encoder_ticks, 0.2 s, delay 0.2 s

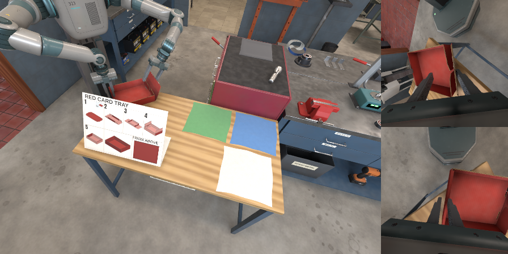R joints 100 30 -123 115 -94 60 -83, 520 -136 868, 0 1 -100, 23 97 1, 20. L joints 72 44 -84 99 104 -65 33, 573 120 890, -13 -54 -83, 20 81 -55, 73. Torso joints 726. Base. Camera 1441 -411 1650, -41 48 -78, 69 72 8
3190,2385,648,3359,978,2734,1108,20,2865,2549,1095,3174,3227,1311,2426,73,726,0,0,2048

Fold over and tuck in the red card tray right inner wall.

3183,2381,644,3354,975,2732,1109,20,2791,2608,1197,3035,3433,1248,2177,61,725,0,0,2048
